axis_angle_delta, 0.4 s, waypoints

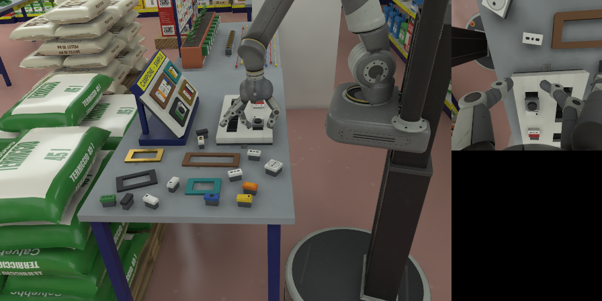R 406 40 99, -5 -1 -100, 99 14 -5, 54, tips 0 -39 176, 30 125 157, 0 37 178, -30 124 157. Base. Camera 57 1186 773, 33 -77 -55, -94 -35 -7

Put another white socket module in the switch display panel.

position: -0.5 8.1 -1.4; rotation: 0.06 -0.10 -0.99 3.9; gripper: 5.5; thumb: 0.0 -0.1 0.0; index: 0.0 0.0 0.0; middle: 0.0 0.1 0.1; ring: 0.0 0.0 0.0
base: 0.0 0.0 0.0
